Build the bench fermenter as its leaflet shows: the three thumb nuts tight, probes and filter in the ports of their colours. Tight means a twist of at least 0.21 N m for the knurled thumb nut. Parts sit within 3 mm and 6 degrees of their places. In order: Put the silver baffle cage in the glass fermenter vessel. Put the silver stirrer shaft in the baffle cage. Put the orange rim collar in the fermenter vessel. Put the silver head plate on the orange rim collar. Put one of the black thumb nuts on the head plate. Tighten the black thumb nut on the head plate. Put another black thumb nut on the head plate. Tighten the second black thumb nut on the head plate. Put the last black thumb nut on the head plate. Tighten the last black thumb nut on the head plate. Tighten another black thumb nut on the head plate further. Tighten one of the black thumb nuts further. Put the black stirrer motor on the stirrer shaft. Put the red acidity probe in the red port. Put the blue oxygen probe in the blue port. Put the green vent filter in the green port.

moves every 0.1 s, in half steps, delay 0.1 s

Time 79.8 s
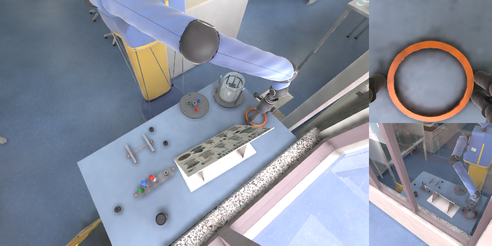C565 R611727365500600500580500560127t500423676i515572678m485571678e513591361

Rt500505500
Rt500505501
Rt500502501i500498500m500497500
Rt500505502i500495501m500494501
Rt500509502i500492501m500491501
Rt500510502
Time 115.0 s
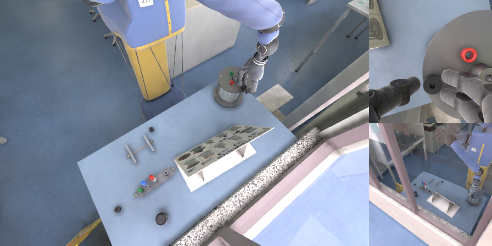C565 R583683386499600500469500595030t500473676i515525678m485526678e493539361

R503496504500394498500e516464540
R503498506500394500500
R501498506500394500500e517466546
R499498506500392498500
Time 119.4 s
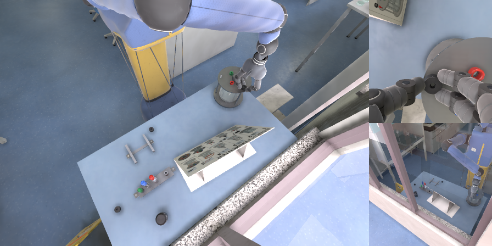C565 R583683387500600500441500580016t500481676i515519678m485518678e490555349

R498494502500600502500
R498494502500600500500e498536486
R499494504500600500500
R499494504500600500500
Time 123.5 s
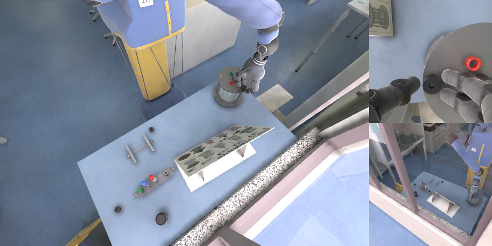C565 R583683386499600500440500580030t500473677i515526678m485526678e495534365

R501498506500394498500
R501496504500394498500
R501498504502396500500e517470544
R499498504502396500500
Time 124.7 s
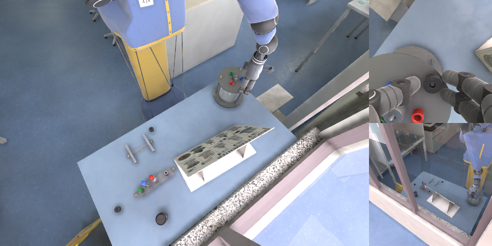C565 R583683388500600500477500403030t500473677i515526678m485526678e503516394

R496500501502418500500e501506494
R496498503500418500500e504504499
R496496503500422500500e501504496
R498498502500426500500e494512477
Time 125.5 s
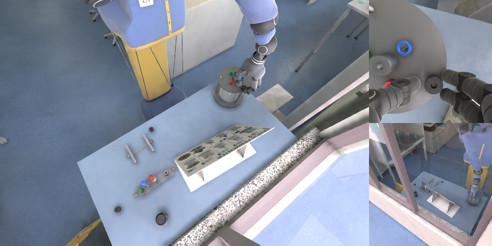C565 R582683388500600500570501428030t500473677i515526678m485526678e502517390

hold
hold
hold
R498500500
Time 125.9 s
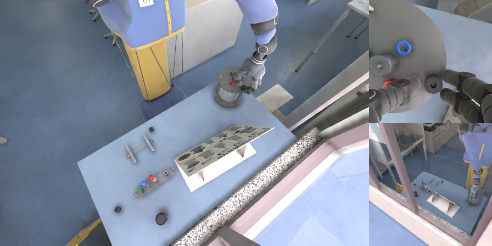C565 R582683388499600500570500428030t500473677i515526678m485526678e502517390

hold
hold
hold
R501498504t500506500i500495500m500494500e500510486
R503498504e497516478
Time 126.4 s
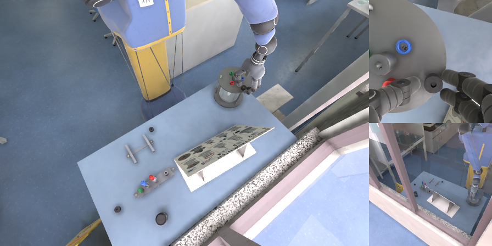C565 R582683388499600500570500428030t500474677i515526678m485525678e502517389

R503498504500504498500t500506500i500495500m500494500e496518474
R501498504500508498500t500506500i500500499m500494500e494518473
R500496502498516500500t500504498i500497499m500497499e492526461
R501498504500530500500t500511495i500492497m500491496e490536449
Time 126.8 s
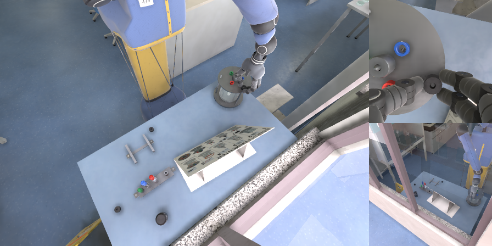C565 R582683388500600500566500425019t500479678i515522678m485520679e500519385

R503498504500562500500t500517492i500486496m500486494
R503496504500592500500t500519491i500485495m500484493
R505496503500606500500t500519492
R505496503500608502500m500485495
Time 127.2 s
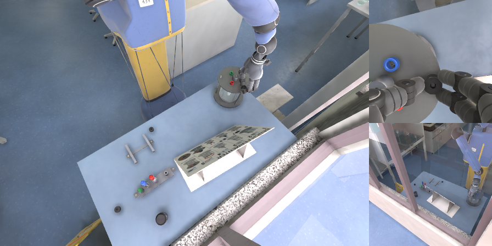C565 R582683388500600500520500402016t500481676i515520677m485519678e497526374

R505494503498606502500m500486495
R504496501498604500500
R504496501500604500500
R504494499500604500500
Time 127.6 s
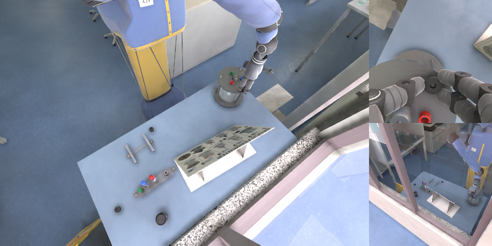C565 R583683388500600500444500417016t500481676i515520677m485518678e495535364

R504494499500602500500e495542470
R504494499500602500500
R502494500500604500500
R502494500500604502500
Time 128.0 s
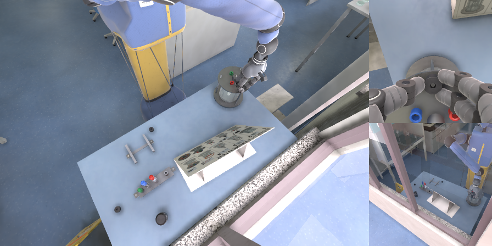C565 R583684388500600500402500479016t500481676i515520677m485519678e492544357

R502494500500602502500e497540478
R500494500498598500500
R500494500498592500500
R500494500500588500500e498520490
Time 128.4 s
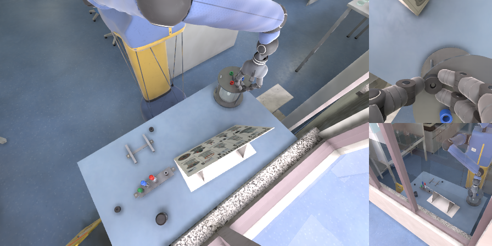C565 R583684387500600500419500558016t500481676i515520678m485519678e491555350

R498494502500588500500
R498494502500594500500e498528486
R498494502500598500500
R498494502500598500500
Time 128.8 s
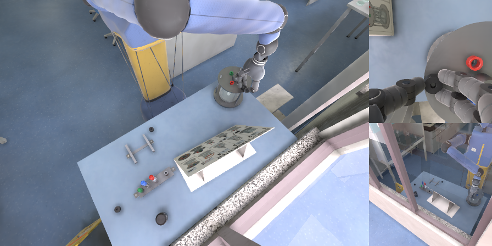C565 R583684386500600500466500594016t500481676i515520678m485518678e490558348

R499494504500598502500e498536486
R499494504500598502500
R499494506500598500500
R499494506500600500500e496534488
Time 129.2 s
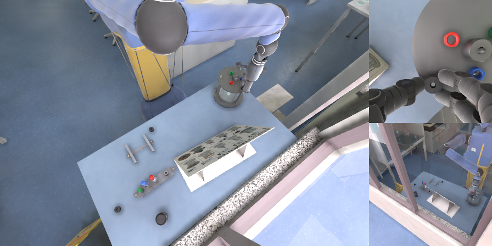C565 R582684386500600500538500592015t500481676i515520678m485517677e489566344

R499494506500598500500
R501494508500598500500
R501492508500598500500e503530495
R503492508500600502500e504524497
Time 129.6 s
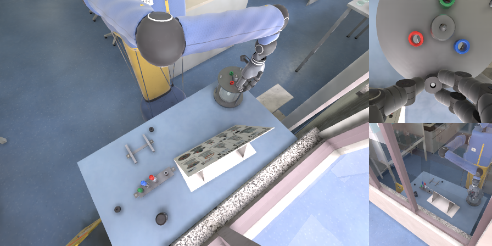C565 R582684387500600500590500543015t500481676i515520678m485517677e488574342

R503494508500596500500e505498503
R505494507500592500500e503490504
R505492507500588500500e502498502
R505494507500580500500e503484506
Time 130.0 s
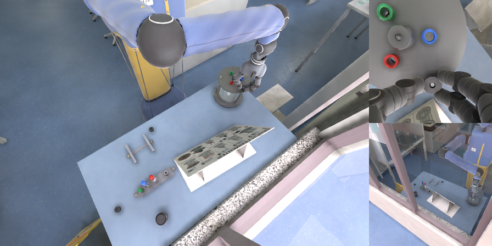C565 R581684387500600500596500474015t500480677i515519678m485517677e488575342

R505494507500568500500e504450516
R505494505500542500500e502452514
hold
hold
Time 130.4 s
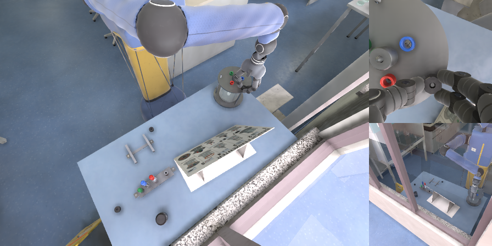C565 R582684387499600500578500437015t500480677i515519677m485517677e489568344

hold
Rt500516494i500490497m500491497
R505494505500494498500t500506498i500496499m500497499
R505494505500492498500t500499500i500501500m500501500
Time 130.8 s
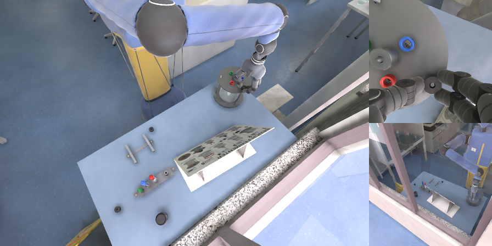C565 R582684387500600500578500438016t500480677i515519678m485517678e489568344

R505494505500486500500t500498500i500502500m500502500
R503494506500466500500t500498500i500503500m500503500
R501496504500442500500t500497500i500504500m500504500
R498498502500420500500t500496499i500504500m500506500e502474510
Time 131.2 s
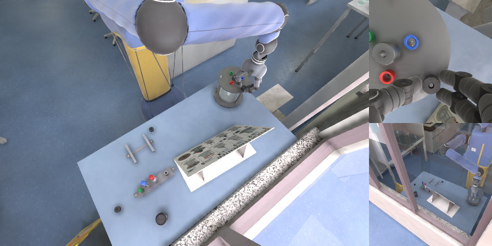C565 R582683388500600500588500453022t500476677i515522678m485520678e489566345

R500500500500406500500
R500498500500400500500i500502500e504464516
R500498500500400500500
R500496500500400498500e505464517
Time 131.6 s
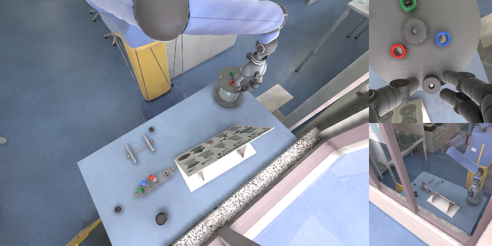C565 R582683387500600500598500521030t500472677i515525678m485525678e490559347

R500500502500400498500t500501500
R502498500500400500500e508462523
R502498502500400500500
R502496502500400498500
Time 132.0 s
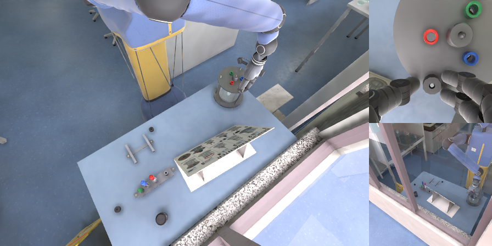C565 R582683387500600500550500587030t500473676i515525678m485525678e491549353

R502498502500400500500e510466527
R502498502498400500500
R503496504500398498500
R503498506500396498500e511464533
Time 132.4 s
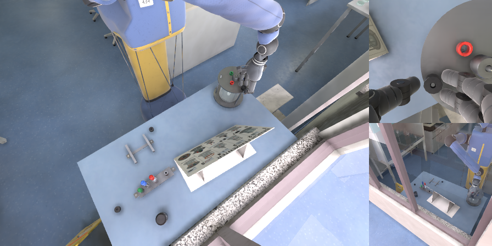C565 R583683386500600500486500599030t500473676i515525678m485525678e493543358

R503498504500394500500
R501498504500396500500e516462540
R501498504500396500500
R501496504500394498500
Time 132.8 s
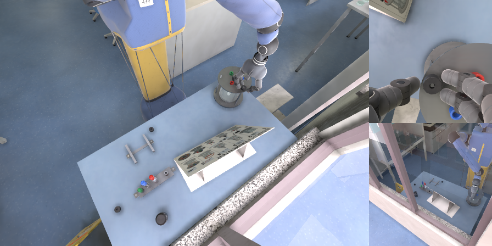C565 R583683387499600500415499552030t500473676i515525678m485525678e496531368

R501498506500396498500e515468542
R501498504500396500500
R499498506500396500500e518470550
R499498506502394500500
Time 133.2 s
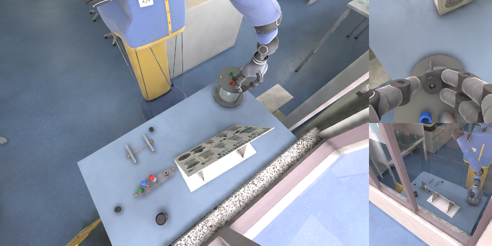C565 R584683387499600500401499486030t500473676i515525678m485525678e498526376

R497498505502392500500
R496498503500390498500e518472554
R496498503500390498500
R497496505500396500500
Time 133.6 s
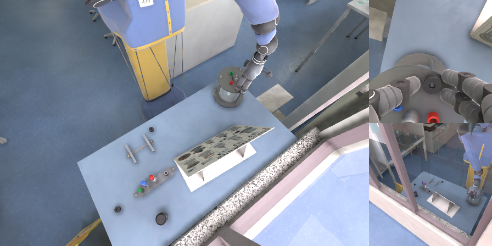C565 R583683388500600499442499418030t500473676i515525678m485525678e502519388

R496496503502408500500e506498515
R498498502502416500500e502504498
R498498498502418500500e498506490
R496498501500418500500e498508486
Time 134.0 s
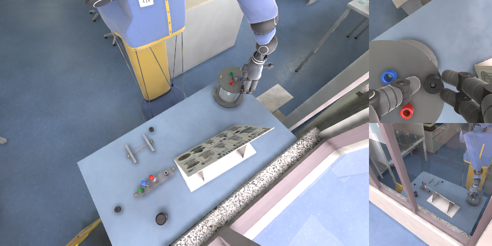C565 R583683388500600500507500400030t500473676i515525678m485525678e503516394

R496498503500418498500e498506488
R498498502500424498500e497510482
R498496502500432500500e493518465
R498498502500458500500e493518469
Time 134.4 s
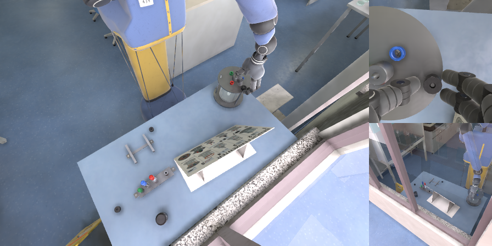C565 R582683388500600500566500425030t500473676i515525678m485525678e502517390

hold
R501498504500498500500
hold
Rt500503500i500497500m500497500
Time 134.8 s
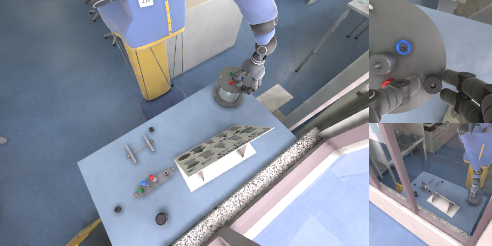C565 R582683388500600500571500429030t500473676i515525678m485525678e501518388

Rt500505500i500495500m500495500e502512488
R500498502498502500500e499516480
R500498502500504500500t500505500i500495500m500495500e498518476
R498498502500506500500t500505500i500495500m500501500e496518472
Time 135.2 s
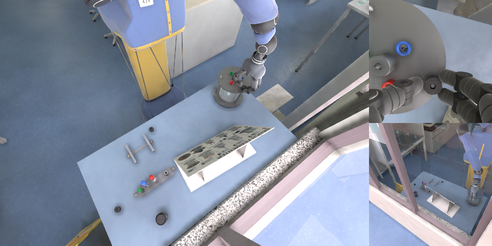C565 R582683388500600500570500429021t500478676i515521678m485522678e501519386

R501498504500516500500t500505500i500495500m500501500e492526461
R501498504500530500500t500505498i500496499m500495499e489536451
R501498504500560500500t500512495i500491496m500489497
R502498502498590500500t500516492i500487494m500484495
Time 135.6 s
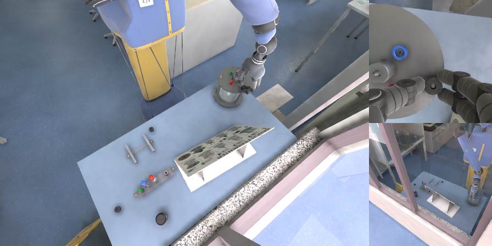C565 R582683388500600500549500413016t500481676i515519678m485520678e497525376

R503496504498602502500m500487495
R503496504500604502500t500517492i500487495
R502496502500604500500m500488495
R502494502498604500500
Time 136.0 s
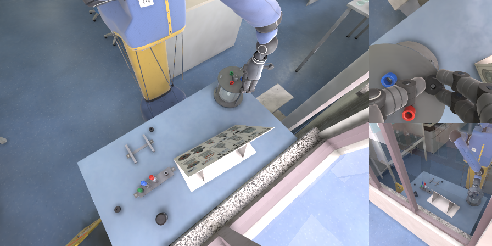C565 R583684388500600500484500401014t500482676i515518677m485519678e496531369

R502494502498604500500
R502494502500602500500
R502494502500602500500
R502494502500604500500e495542470
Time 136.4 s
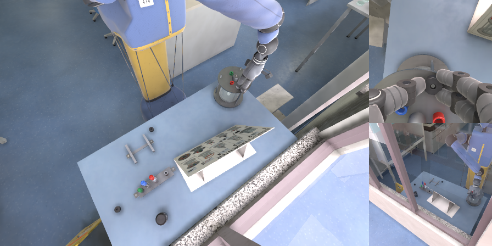C565 R583684387500600500414500448014t500482676i515518677m485519678e493543358

R500494502500604500500
R500494502500604500500
R500494502500604502500
R500494502500600502500e499540482
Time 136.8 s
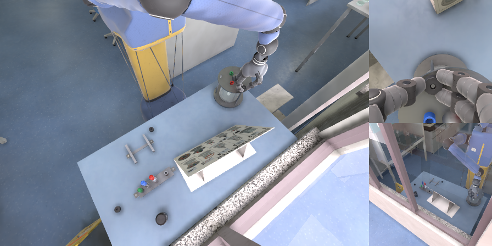C565 R583684387500600500401500514014t500482676i515518677m485519678e491550353

R501494504498594500500e501520492
R501494504498588500500e501516494
R501494504500588500500
R501494504500592500500
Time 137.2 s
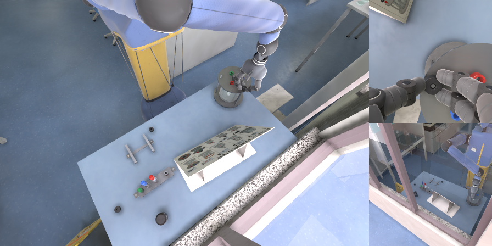C565 R583684386500600500433500574014t500482676i515518678m485519677e491555350

R501494504500596500500e498536486
R501494506500598500500
R501492506500600500500
R503492506500600500500e498532488
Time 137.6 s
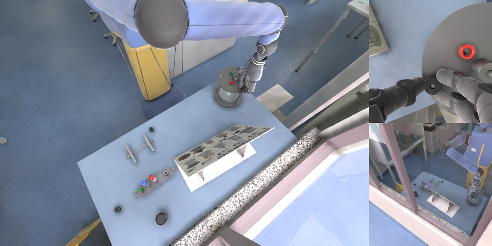C565 R582684386500600500499500600014t500482676i515518678m485519677e489563346

R503494506500598500500e501528492
R503492506500598500500
R503492506500598500500
R503492506500598500500
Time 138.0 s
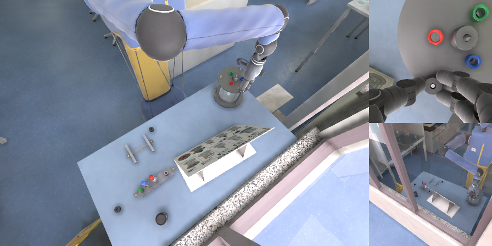C565 R582684387500600500573501569014t500482676i515517678m485518677e488572342

R505492505500596500500e501530494
R505492505500592500500e502516498
R505492505500590500500e503486506
R505492505500594500500e503490504
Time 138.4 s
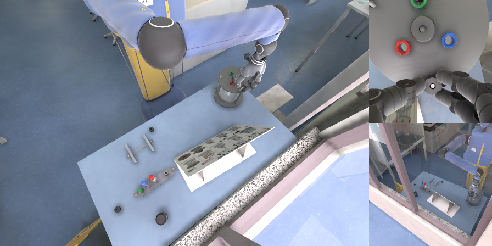C565 R581684387499600500600501506014t500481676i515517677m485518677e488575342

R505492505500596500500e502508500
R505492505500588500500e503492504
R505492505500576500500e504456514
R505494505498550498500e504450516
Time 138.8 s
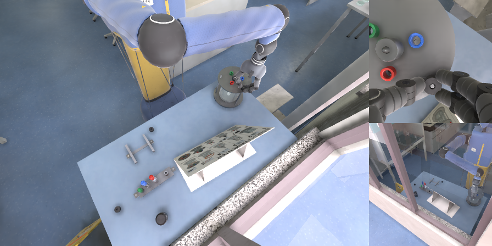C565 R582684388499600500583501444014t500481676i515517677m485518677e489572343

hold
R503492504500504500500
hold
Rt500516493i500489495m500491497
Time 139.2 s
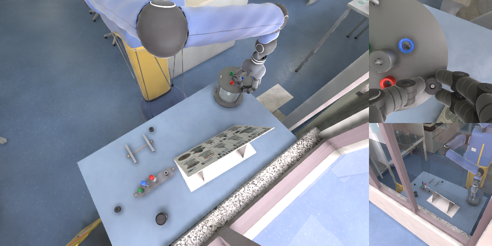C565 R582684388499600500577500436014t500481676i515517677m485518677e489569344

R503492504500496498500t500507497i500495498m500496499e500492502
R503494504500494498500t500499500i500501500m500501500e501482506
R503494504500494500500t500498500i500502500m500502500e503482508
R503492504t500498500i500503500m500503500
